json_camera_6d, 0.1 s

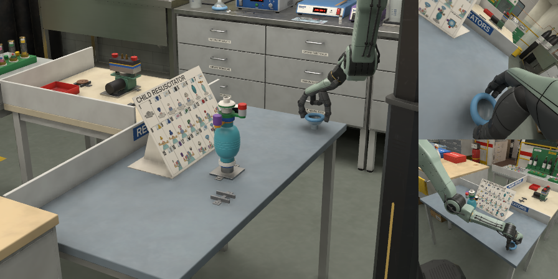R 416 -94 2621, 2 92 39, -81 -21 55, 79, tips 19 7 149, 31 104 150, 8 105 150, -13 49 80. Base. Camera 994, -2 -92 -39
{"arm": {"position": [0.416, -0.094, 2.621], "rotation": [-0.585, 0.324, -0.744, -0.811, -0.212, 0.545], "gripper": 0.079, "thumb": [0.019, 0.007, 0.149], "index": [0.031, 0.104, 0.150], "middle": [0.008, 0.105, 0.150], "ring": [-0.013, 0.049, 0.080]}, "base": [0.000, 0.000, 0.000]}

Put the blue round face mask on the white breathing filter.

{"arm": {"position": [0.415, -0.094, 2.621], "rotation": [-0.585, 0.325, -0.744, -0.811, -0.212, 0.545], "gripper": 0.069, "thumb": [0.019, 0.012, 0.149], "index": [0.031, 0.098, 0.150], "middle": [0.008, 0.100, 0.150], "ring": [-0.013, 0.049, 0.080]}, "base": [0.000, 0.000, 0.000]}
